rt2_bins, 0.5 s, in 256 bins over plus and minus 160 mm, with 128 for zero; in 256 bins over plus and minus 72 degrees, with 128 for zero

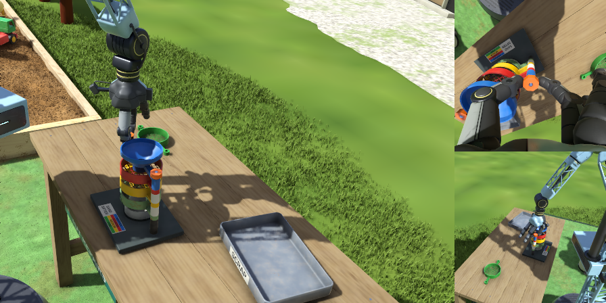R 306 449 979, 1 0 -100, -52 85 -1, 27, tips 0 -25 175, 30 119 161, 0 25 178, -30 120 161. Base. Camera 1096 -392 1652, -41 75 -52, 83 54 12

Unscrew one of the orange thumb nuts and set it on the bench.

0 128 128 128 128 129 31 196 128 125 128 128 128 128 128 132 129 128 129 127 128 128 128
